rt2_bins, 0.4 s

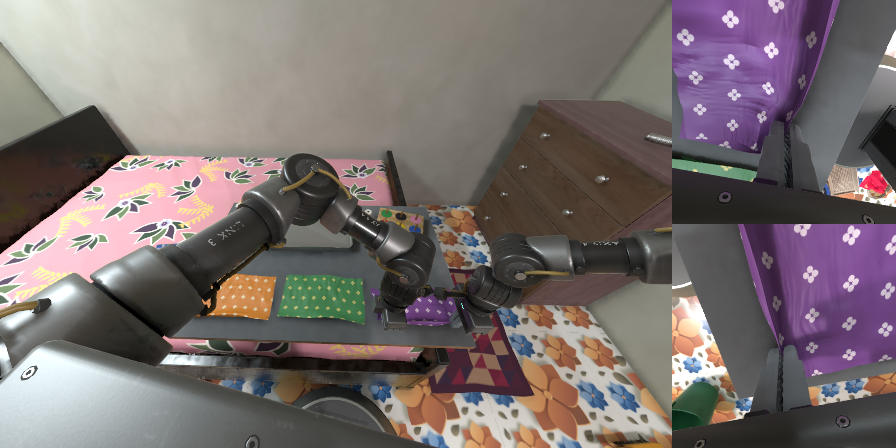R 420 -259 754, 0 0 -100, 98 20 0, 2. L 388 -68 758, 2 0 -100, -98 -20 -2, 3. Base. Head 12 47. Camera 126 18 1395, 67 14 -73, 21 -98 0

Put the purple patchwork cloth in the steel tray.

0 138 134 165 131 117 124 255 139 134 165 130 118 124 255 128 128 128 128 128
